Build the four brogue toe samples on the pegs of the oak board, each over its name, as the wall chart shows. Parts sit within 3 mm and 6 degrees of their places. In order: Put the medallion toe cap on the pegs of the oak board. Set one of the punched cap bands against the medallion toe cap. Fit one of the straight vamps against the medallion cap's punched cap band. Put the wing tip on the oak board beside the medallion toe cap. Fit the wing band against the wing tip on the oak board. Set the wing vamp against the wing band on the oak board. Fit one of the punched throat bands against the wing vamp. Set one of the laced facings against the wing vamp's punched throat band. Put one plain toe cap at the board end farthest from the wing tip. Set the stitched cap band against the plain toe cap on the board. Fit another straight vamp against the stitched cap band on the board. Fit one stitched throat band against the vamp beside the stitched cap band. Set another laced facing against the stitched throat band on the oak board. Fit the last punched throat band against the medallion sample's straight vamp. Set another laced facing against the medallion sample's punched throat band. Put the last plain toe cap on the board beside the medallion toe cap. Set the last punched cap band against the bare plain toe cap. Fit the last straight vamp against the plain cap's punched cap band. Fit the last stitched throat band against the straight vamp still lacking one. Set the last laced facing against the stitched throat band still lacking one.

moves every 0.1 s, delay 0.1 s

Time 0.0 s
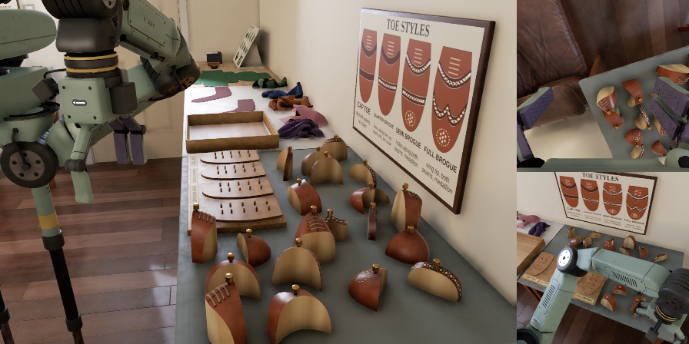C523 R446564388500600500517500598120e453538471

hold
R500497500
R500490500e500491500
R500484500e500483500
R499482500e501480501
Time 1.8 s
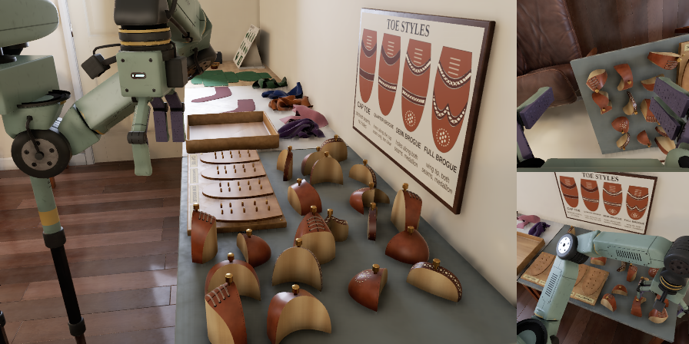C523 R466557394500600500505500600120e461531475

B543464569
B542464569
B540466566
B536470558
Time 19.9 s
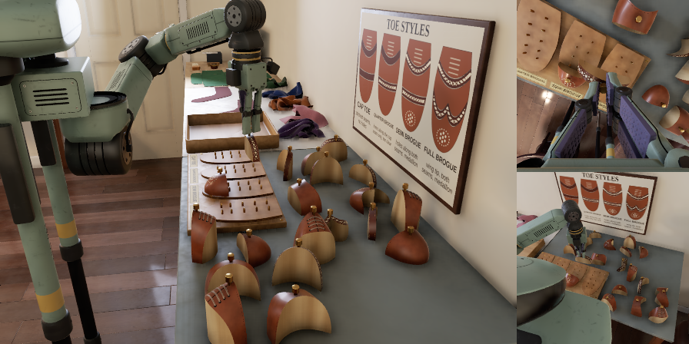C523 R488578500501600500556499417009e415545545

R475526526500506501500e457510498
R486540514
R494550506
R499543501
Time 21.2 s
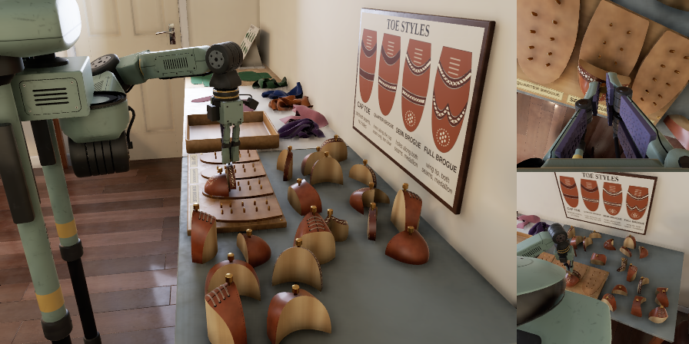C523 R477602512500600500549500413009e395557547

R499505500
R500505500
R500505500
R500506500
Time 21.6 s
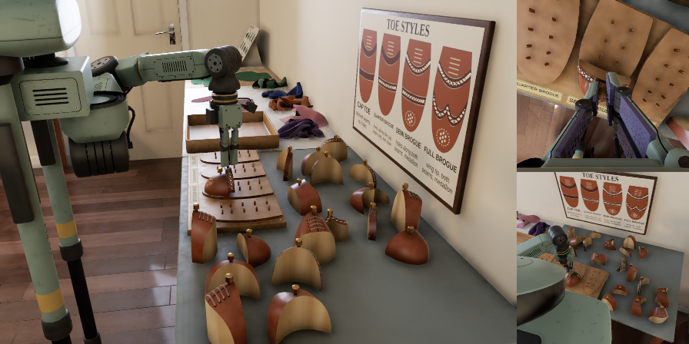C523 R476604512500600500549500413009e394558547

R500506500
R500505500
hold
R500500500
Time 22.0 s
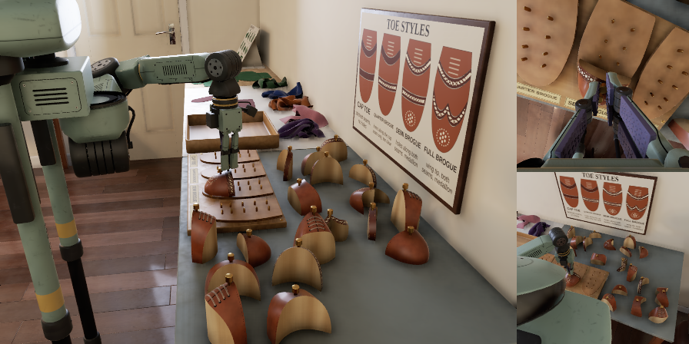C523 R476607512500600500548500413009e394559547

hold
hold
R500500500500500500517
hold
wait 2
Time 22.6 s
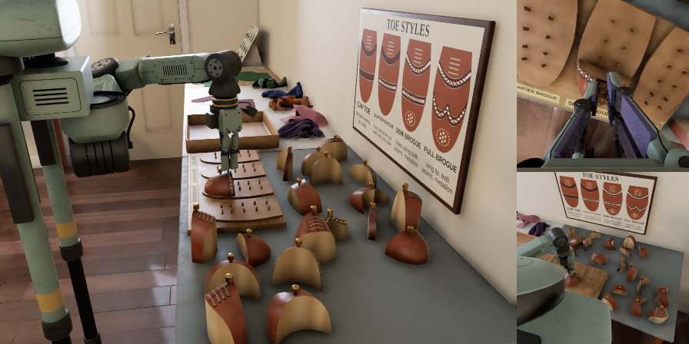C523 R476607512500600500549500413014e394559547

hold
hold
R500495497500501500500
R501485492500504500500
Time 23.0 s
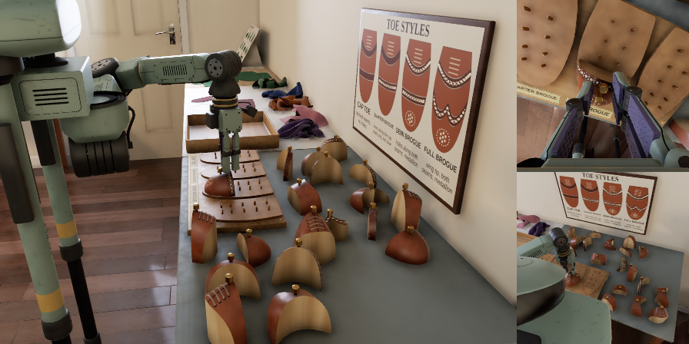C523 R476606512500600500548500413026e394559547

R502481478500512500500
R504485460500523500500
R505492445500532500500
R505497438500535500500
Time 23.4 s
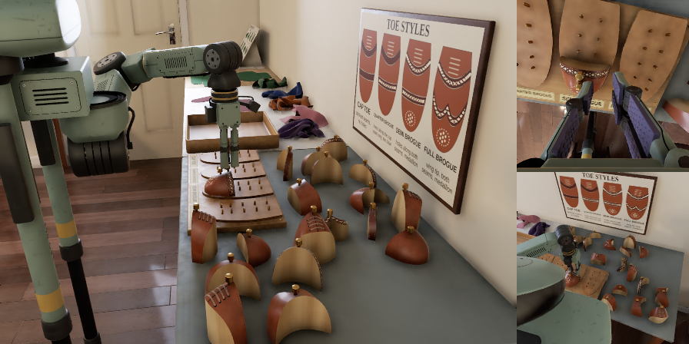C523 R477600500500600500527500404026e400555548

R505499435500537500500
R506499436499536500500
R506499436499536501500
R506499435499537501500e576493480
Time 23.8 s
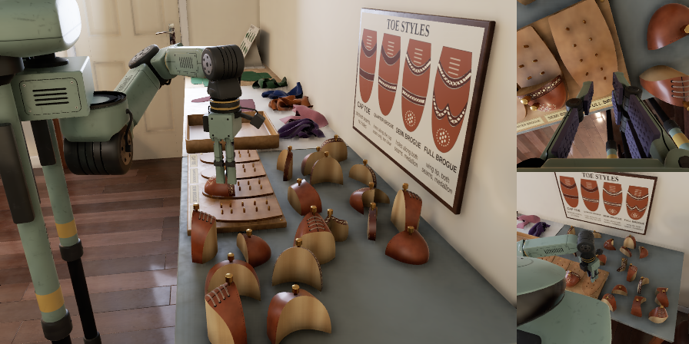C523 R480599473500600501475501403026e425551547

R505499435499537500500
R505499436499537500500
R506499436499536500500
R506499435499537500500
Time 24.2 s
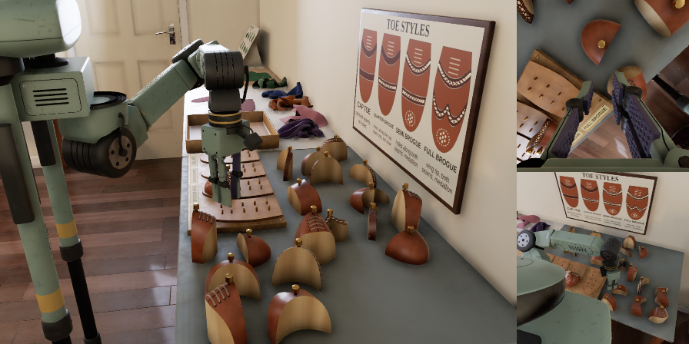C523 R482599446500600501428500430026e456547535

R506500437499536500500
R505502440499534500500
R505506451499527500500
R504511467499518500500
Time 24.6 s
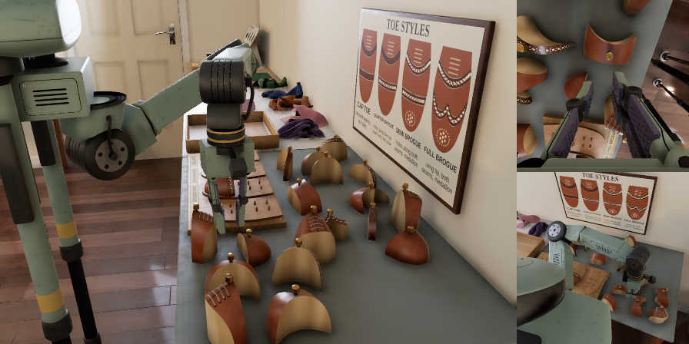C523 R484599423500600501405500468026e481545513

R502511483499510499500
R501507494
R501502499
hold
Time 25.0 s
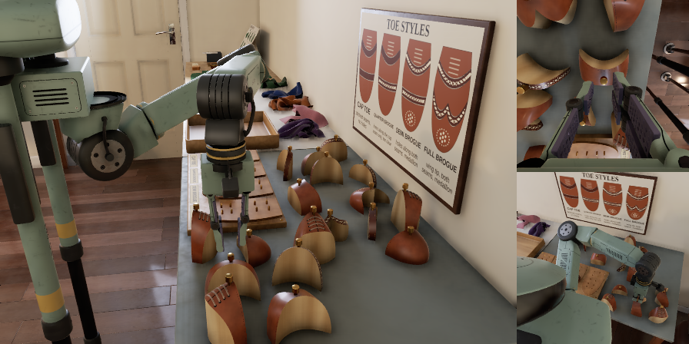C523 R484602414500600501401500486026e488546504

hold
R499506500
R499512501
R499515501
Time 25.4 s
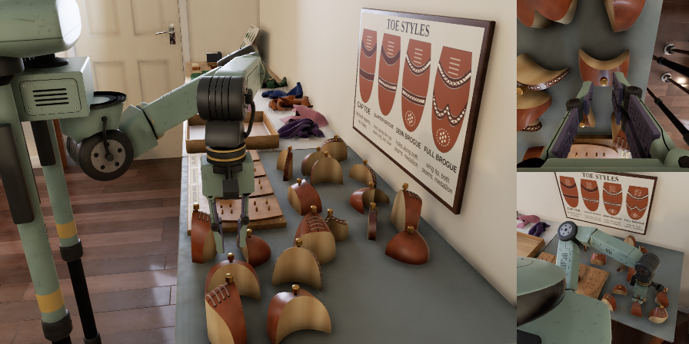C523 R484604414500600500401500486026e488547504

R500513500
R500510500500501501500e504510501
R500507500
R500504500500500500500
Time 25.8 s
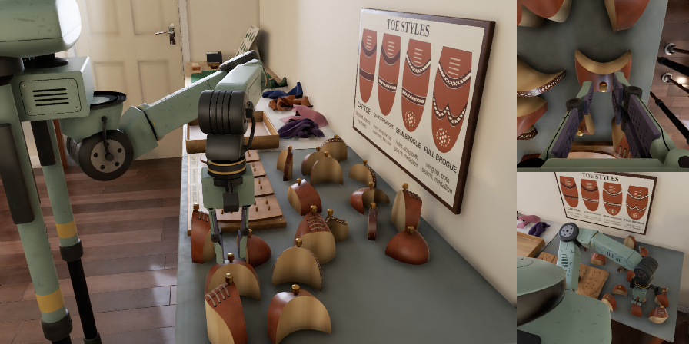C523 R484609414499600500401499487026e489550504

hold
hold
hold
R500500500500500500474
hold
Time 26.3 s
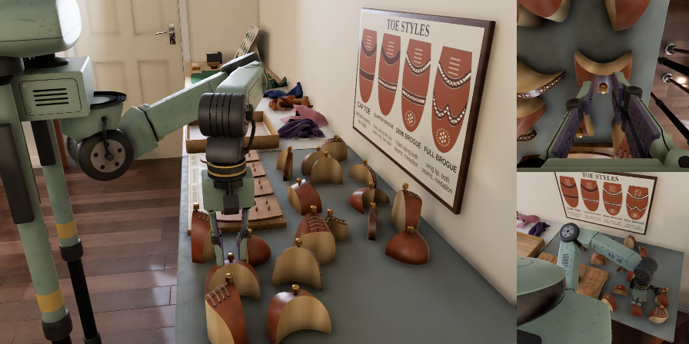C523 R484610414500600500401500487026e489550504

hold
hold
hold
hold
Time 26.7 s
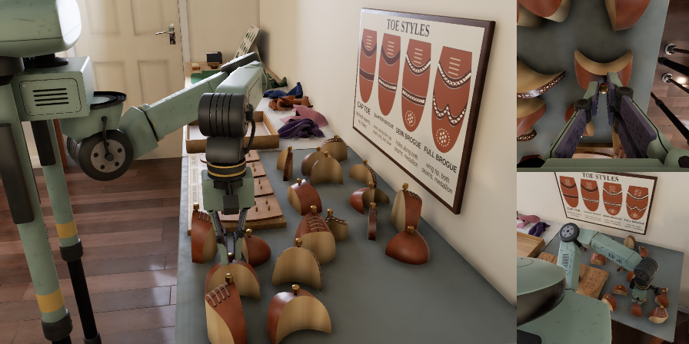C523 R484610414500600500401500487010e489550504

hold
hold
R500492500
R500478500
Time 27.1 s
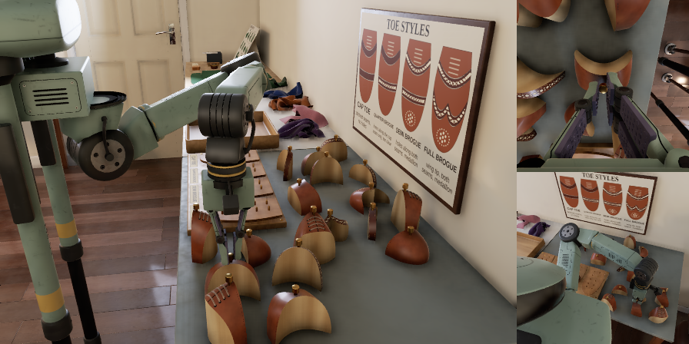C523 R484610414500600500401500487009e489550504

R500461500
R500446500
R500440502500499500500
R500441504500498500500
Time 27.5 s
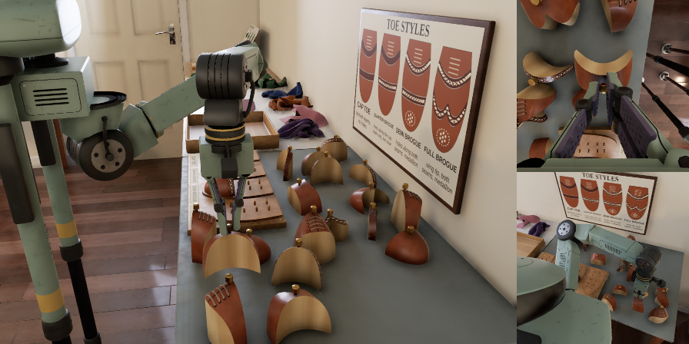C523 R484592414500600500401500487009e487544504

R500452516500493500500
R500471533500485500500
R500487549500477500500
R500495559500472500500
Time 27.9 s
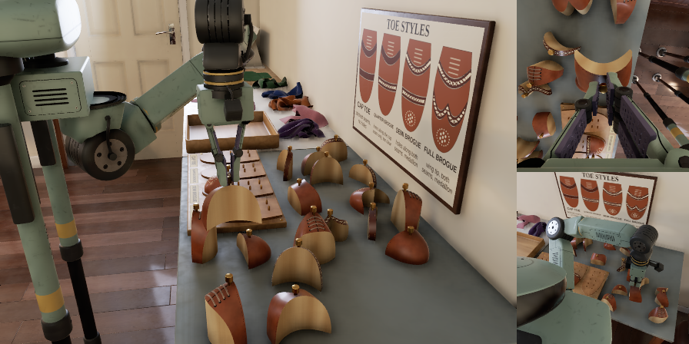C523 R484575424500600499404500471009e480537509

R499499563501471501500
R499500566501470501500
R500500565501470500500
R500500565501470500500
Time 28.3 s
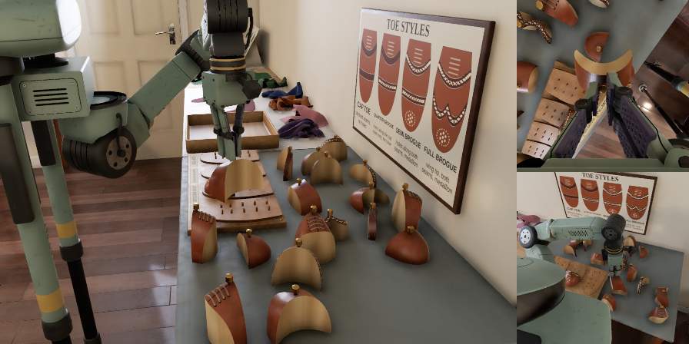C523 R484574447500600499421500439009e460540530

R500500564500470500500e434504528
R500500564500470500500e433501521
R500500565501470500500e436500514
R500500564501471501500e438493505
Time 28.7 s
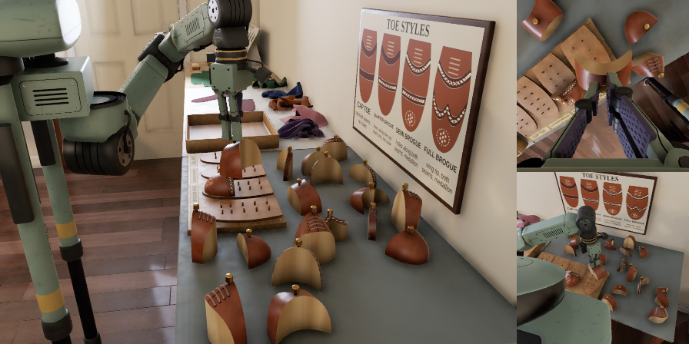C523 R484574478500600499460499408009e433544543

R500501565501470501500e445495501
R500501565501470500500e455502501
R500509555501475499500
R500522540501482500500
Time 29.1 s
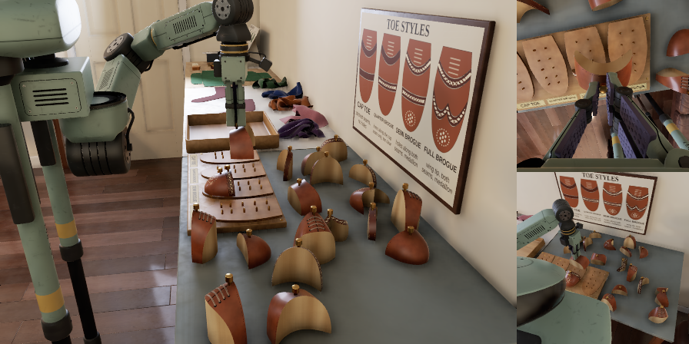C523 R483575504500600499502499400009e410544545

R500537523501489500500
R501548509
R501548502e490509502
R501537500e490498498
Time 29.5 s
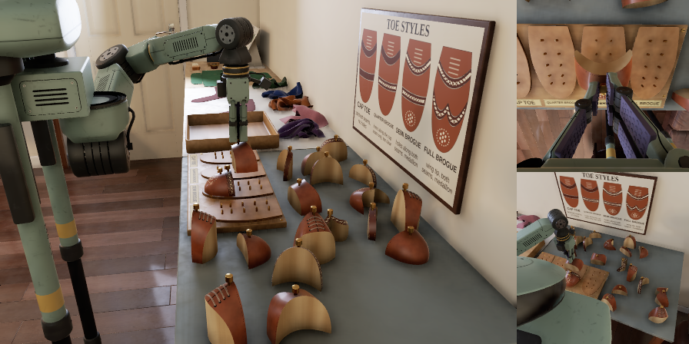C523 R483591513500600500515500401009e403551547

R500520499
R500509499
hold
hold
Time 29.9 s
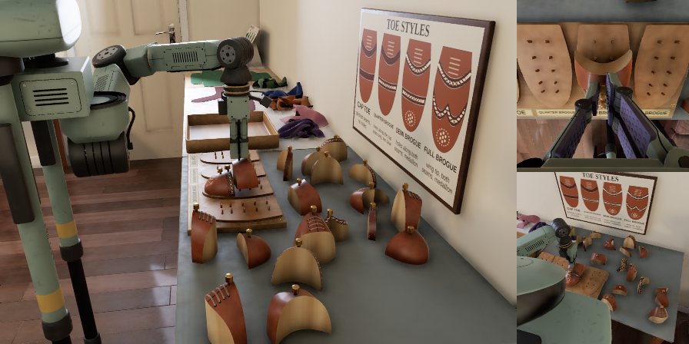C523 R483599513500600500515500401009e401551546

hold
R499500500
R497502500
R497503499500501500500
R498505499
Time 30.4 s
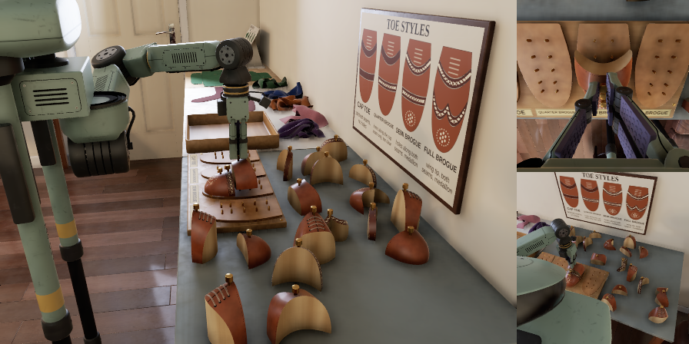C523 R483600513500600500515500401009e400551546

R499505500
R500506500
R500505500
R500505500
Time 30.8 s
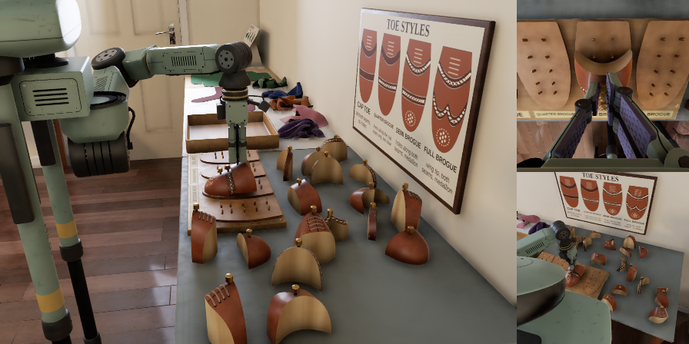C523 R482602513500600500514500401009e400552546

R500505500
hold
R500501500
hold
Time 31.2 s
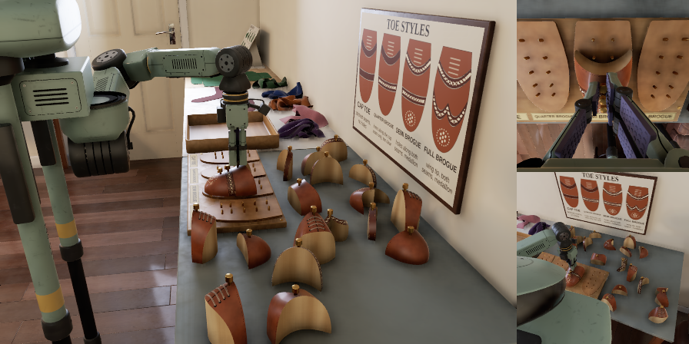C523 R483604513500600500514500401009e400553547

hold
R500500500500500500517
hold
hold
hold
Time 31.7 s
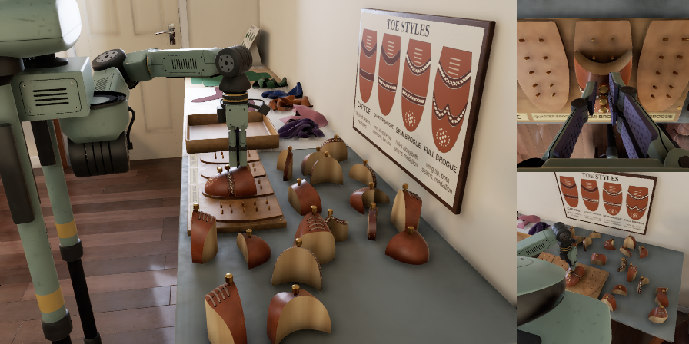C523 R483604513500600500514500401020e400553547

hold
hold
R500494500
R502482499500501500500
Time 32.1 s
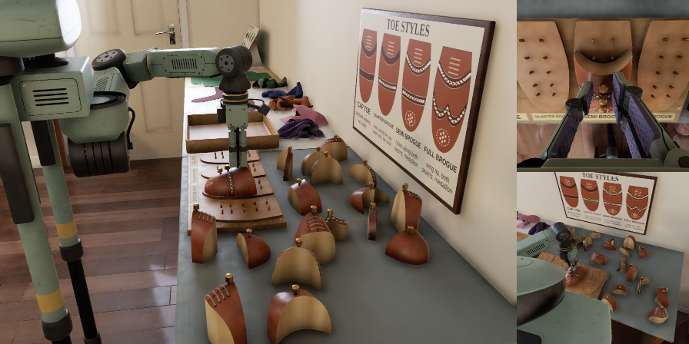C523 R482604513500600500514500401026e400553547

R511475498500504500500
R526477495500509500500
R541486492500515500500
R553495489500520500500
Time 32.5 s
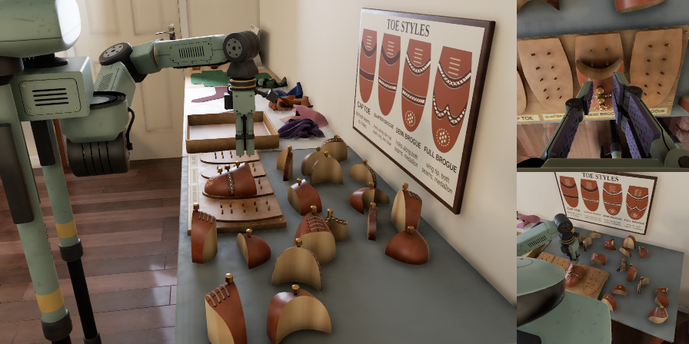C523 R490595511500600500505500400026e405549546

R560500487500522500500
R562502487500522500500
R563502487500523499500
R563503487500523499500
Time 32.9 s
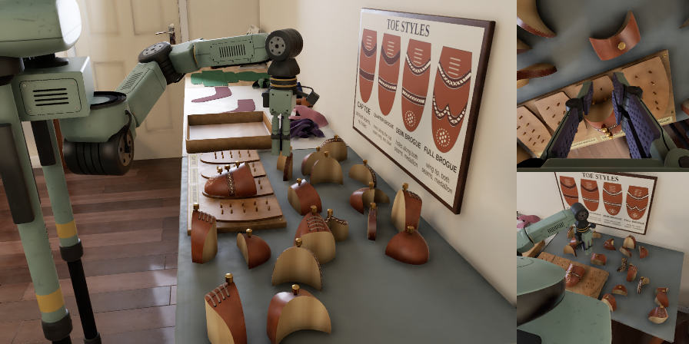C523 R515594506499600499474499403026e431549545

R562503488501523499500
R563503487501523499500
R564502487500523498500
R563503488500523498500
